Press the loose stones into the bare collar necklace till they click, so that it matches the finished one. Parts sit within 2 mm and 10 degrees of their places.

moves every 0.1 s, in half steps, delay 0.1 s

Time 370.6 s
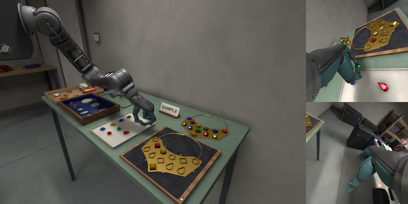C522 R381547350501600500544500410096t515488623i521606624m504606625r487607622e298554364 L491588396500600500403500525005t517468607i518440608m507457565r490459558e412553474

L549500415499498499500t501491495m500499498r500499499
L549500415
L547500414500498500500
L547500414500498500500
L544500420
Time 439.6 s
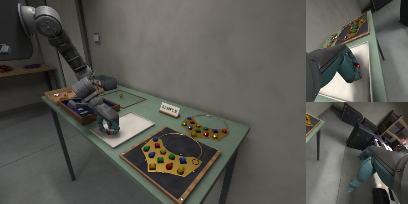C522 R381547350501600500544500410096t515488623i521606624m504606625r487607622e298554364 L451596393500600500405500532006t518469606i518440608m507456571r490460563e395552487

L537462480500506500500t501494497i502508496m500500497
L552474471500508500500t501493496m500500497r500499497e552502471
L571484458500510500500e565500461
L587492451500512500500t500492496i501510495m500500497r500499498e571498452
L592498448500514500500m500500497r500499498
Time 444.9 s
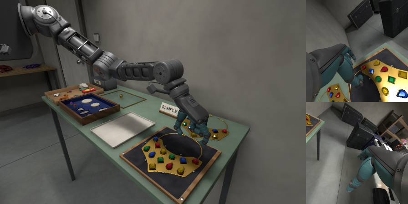C522 R381547350501600500544500410096t515488623i521606624m504606625r487607622e298554364 L527571352500600500427500569040t515490616i515415617m506456573r490460565e447530434

L459462527
L469474520
L482486513
L491496506
hold
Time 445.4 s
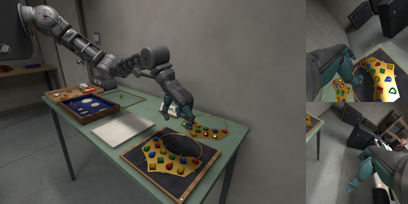C522 R381547350501600500544500410096t515488623i521606624m504606625r487607622e298554364 L517562358500600500427500569040t515490616i515415617m506456574r490460566e446533445

hold
hold
hold
hold
hold
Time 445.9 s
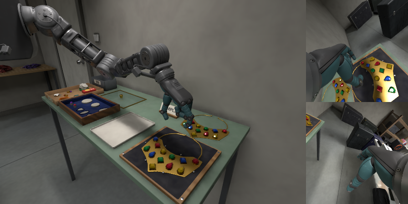C522 R381547350501600500544500410096t515488623i521606624m504606625r487607622e298554364 L517562358500600500427500569040t515490616i515415617m506456574r490460566e446533445

hold
hold
hold
hold
hold
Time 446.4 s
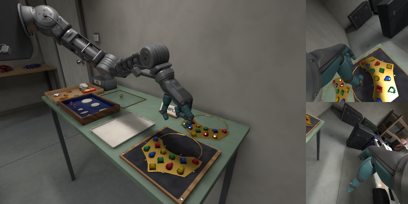C522 R381547350501600500544500410096t515488623i521606624m504606625r487607622e298554364 L517562358500600500427500569040t515490616i515415617m506456574r490460566e446533445

done
